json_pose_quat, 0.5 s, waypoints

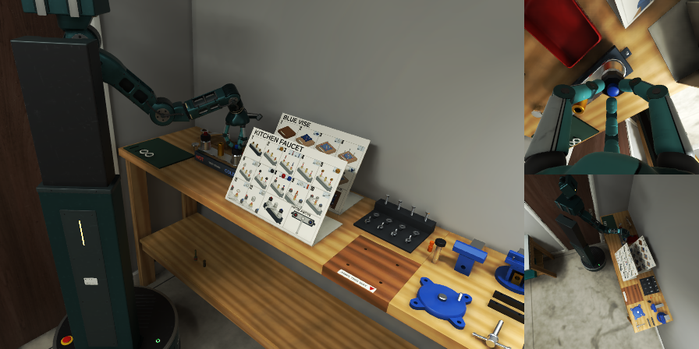R 260 -512 146, 0 0 -100, -91 42 0, 26, tips 0 -21 152, 19 11 152, -18 11 152. Base. Camera -1285 -526 791, 89 -6 -45, -4 -100 5
{"arm": {"position": [0.260, -0.512, 0.146], "rotation": [0.001, 0.538, -0.843, 0.001], "gripper": 0.026, "thumb": [0.000, -0.021, 0.152], "index": [0.019, 0.011, 0.152], "middle": [-0.018, 0.011, 0.152]}, "base": [0.000, 0.000, 0.000]}

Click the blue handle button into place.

{"arm": {"position": [0.258, -0.513, 0.163], "thumb": [0.000, -0.021, 0.153], "middle": [-0.018, 0.010, 0.152]}}
